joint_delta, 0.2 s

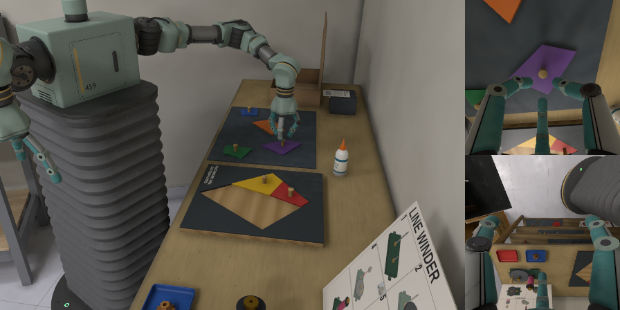R joints -13 126 11 122 -85 81 101, 355 -381 297, 0 0 -100, 0 100 0, 142, tips 0 -82 147, 71 41 147, -71 41 147. L joints 66 77 -81 97 -124 91 46, 409 500 66, 0 0 -100, 60 80 -1, 38, tips 0 27 147, 24 -13 147, -24 -13 146. Torso joints 391. Base. Camera 1135 -649 722, -56 67 -48, 77 64 -1

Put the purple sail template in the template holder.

R499500500499500500500500 L486512499481512478479499t500500500i500500499m501500500 B500500500
